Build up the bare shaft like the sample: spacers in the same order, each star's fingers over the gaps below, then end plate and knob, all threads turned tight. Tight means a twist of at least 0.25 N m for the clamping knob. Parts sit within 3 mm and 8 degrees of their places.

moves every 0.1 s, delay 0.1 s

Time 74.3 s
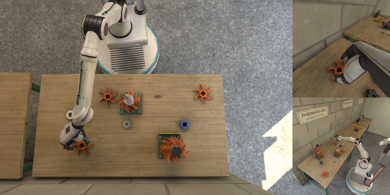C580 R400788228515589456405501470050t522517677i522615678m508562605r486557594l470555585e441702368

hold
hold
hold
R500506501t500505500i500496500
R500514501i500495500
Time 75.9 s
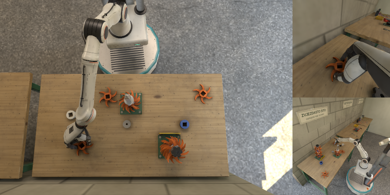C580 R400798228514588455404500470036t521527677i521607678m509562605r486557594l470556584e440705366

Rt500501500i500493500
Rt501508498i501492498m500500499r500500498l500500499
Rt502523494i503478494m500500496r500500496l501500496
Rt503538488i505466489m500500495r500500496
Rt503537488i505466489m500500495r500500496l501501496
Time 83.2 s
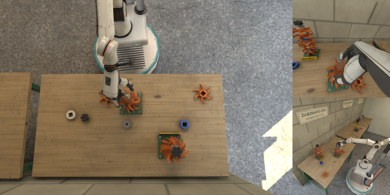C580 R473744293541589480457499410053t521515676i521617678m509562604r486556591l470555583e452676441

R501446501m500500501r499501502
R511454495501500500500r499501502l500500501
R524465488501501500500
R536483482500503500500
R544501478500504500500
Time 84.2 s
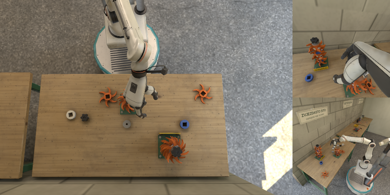C580 R508731276537589475444500417053t521515676i521617678m509562605r486557593l470555585e458676418

R543526482499515500500
R542529484500516500500
R542532486500517499500
R540535487499517499500
R538537489499517500500
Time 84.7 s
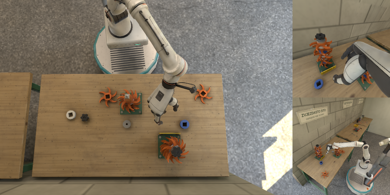C580 R529746268529589466423500436053t521515676i521617678m509562605r486557593l470555585e472682402

R537539491500516500500
R535539492500515499500
R534540494500515499500
R531539495500514500500
R528538495500513500500
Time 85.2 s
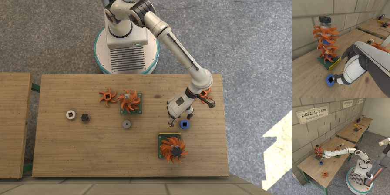C580 R548767263517589458408500462053t521515676i521617678m509562605r486557593l470555585e494700385

R525537496500511499500
R519534497499509499500
R512529498499505500500
R505522499500502500500
R501509500
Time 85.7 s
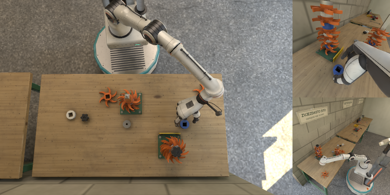C580 R558786261509589456402499478053t521515676i521617678m509562605r486557593l470555585e510725374

hold
hold
hold
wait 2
R498498500
hold
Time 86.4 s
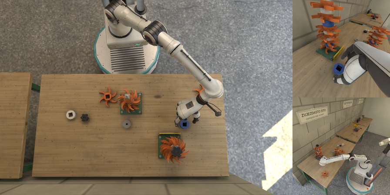C580 R558788261510589456402500478053t521515676i521617678m509562605r486557593l470555585e510727374

hold
hold
R499506501t500505500i500495500
R499513500
R498519500t500505500i500495500
R498518500t500504500i500497500
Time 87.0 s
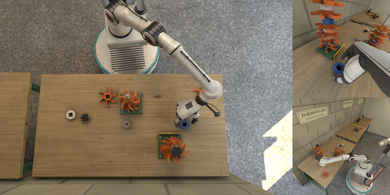C580 R558792260509589456402500478047t522519676i521613678m509562605r486557593l470555585e510727374

R499514500t500512499i501488499m500500497r500501497l500501497
R499509501t500501500i500498500m500501500r500500501l501500500
R499503501i500503500m500500501r500500501l500500501
hold
hold
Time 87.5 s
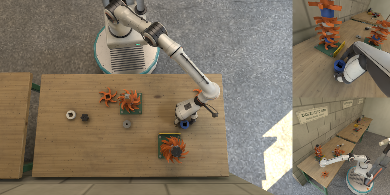C580 R558798260510589456402500478041t522523676i521609678m509562605r486557593l470555585e511729373

R499499501
Rt500504500i500498500
Rt500510500i500492500
R499500501t500513500i500489500
Rt500505500i500493500
Rt500509499i501491499m500500498r500500499l501500498
Rt501523494i503477494m500500496r500500496l501500496
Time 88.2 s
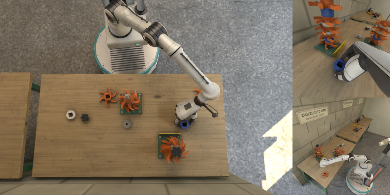C580 R558798260510589456402500478031t522530677i521604678m509562605r486557594l469556585e511729373

Rt503537489i505464489m500500495r500500496
Rt503537489i504464489m500500495r500500496l501501496
Rt503539488i504462488m500500495r500500496l501501496
Rm500500496r500501496
Rm500500496r500501496l500501497
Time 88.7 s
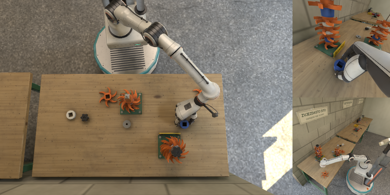C580 R558798260510589456402500478029t521532676i521603677m509562597r486557587l470557578e511729373

R499497501m500500496r500501496l500501497
R498488501m500500496r500501496l500501497
R495477502t504538488i506463489m500501496r500501497l500501497
R486466505
R477461509t503537489m500502498r499502498l500501498
